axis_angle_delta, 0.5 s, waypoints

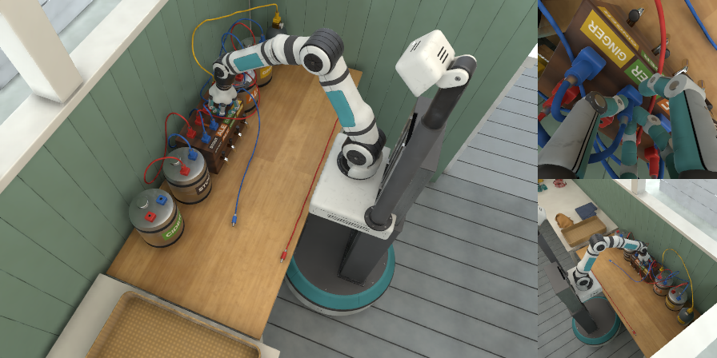R 642 -84 212, 19 -2 -98, 14 99 1, 11, tips 0 -12 147, 34 -11 147, 7 11 146, -7 14 147, -67 -22 155. Base. Camera 66 807 1395, 20 -48 -86, -93 -38 0

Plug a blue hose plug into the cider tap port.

position: -0.1 -0.1 -0.4; rotation: 0.43 0.91 -0.01 0.2; gripper: 5.2; thumb: 0.0 -2.6 -0.1; index: 0.2 0.0 0.0; middle: 1.2 1.5 0.0; ring: -1.4 1.5 0.0; little: -0.5 -0.1 -0.2
base: 0.0 0.0 0.0
